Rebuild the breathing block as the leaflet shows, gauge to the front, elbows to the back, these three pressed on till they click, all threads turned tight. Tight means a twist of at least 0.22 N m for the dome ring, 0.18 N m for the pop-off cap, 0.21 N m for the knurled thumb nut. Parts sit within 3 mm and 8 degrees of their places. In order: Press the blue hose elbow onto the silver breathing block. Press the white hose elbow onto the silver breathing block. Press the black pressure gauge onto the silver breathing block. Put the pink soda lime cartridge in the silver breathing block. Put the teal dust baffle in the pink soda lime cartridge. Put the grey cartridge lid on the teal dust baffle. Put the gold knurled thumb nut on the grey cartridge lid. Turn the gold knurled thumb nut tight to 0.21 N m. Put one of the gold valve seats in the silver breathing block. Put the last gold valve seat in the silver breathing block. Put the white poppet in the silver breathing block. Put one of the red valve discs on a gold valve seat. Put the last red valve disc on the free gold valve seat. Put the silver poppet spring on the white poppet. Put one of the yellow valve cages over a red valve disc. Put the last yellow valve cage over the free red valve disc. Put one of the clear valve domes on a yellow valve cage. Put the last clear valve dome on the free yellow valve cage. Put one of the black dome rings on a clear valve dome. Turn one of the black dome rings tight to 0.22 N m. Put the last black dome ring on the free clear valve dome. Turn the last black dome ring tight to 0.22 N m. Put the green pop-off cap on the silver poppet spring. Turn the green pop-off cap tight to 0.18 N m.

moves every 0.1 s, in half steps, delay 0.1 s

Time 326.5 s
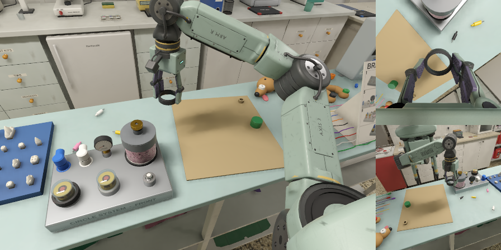C544 R485596379500600501411500546059e567566358

R451476420497462499500
R451480420499462498500
R451482420500460500500
R451484420498460501500
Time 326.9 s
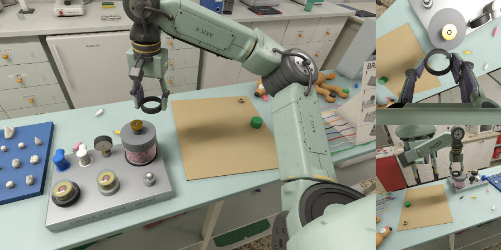C544 R474590362501600500402500519059e558563358

R451490420498460501500
R451494420500460500500
R450500418500460500500
R451506420500462500500
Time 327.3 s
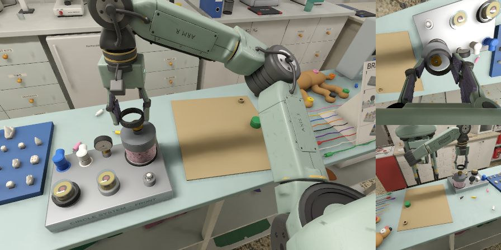C544 R464588344500600500401500489059e546561357

R452516421498462501500
R453530423498462501500
R460550435498468501500
R470568453500476500500
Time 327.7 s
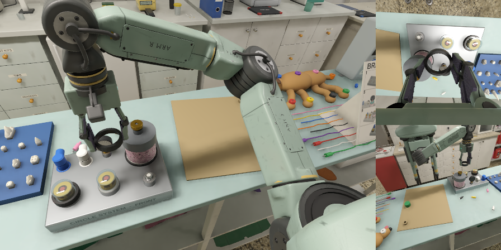C544 R454591328500600500408501461059e533562355

R485584474
R495588491499496503500
R500572500
R501546502
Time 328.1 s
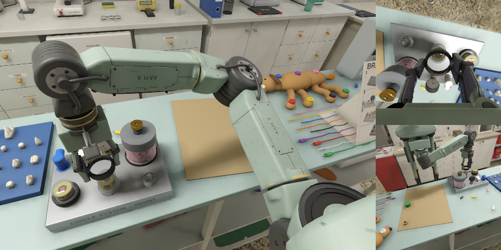C544 R450608321500600501413501451059e529570357

R503522501
hold
R500500500
hold
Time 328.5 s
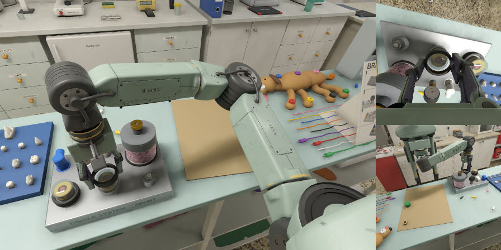C544 R450614321500600500413500452059e530573359

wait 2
R500502500
R500506500
R498510501499500498500
R498510501
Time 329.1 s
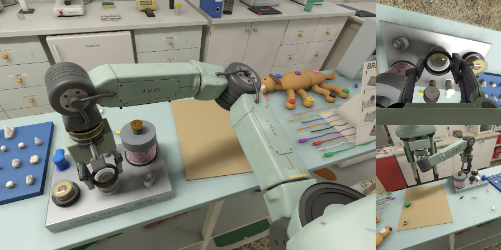C544 R450615321500600500413500452059e530574359

R500510500
R502510499
R500510500
R500510500
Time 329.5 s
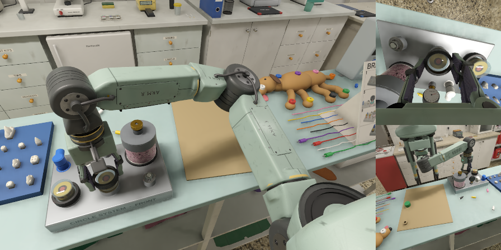C544 R450617321500600500413500452059e530575359

R500510500
R500510500
R500510500
R500510500
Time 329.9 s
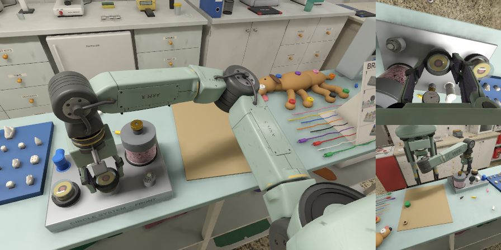C544 R450619321500600500413500452059e530576359

R500510500
R500510500
R500510500
R500510500
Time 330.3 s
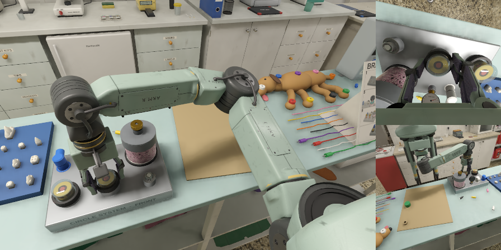C544 R450621321500600500413500452059e530577359

R500508500
hold
hold
R498502501500522500500
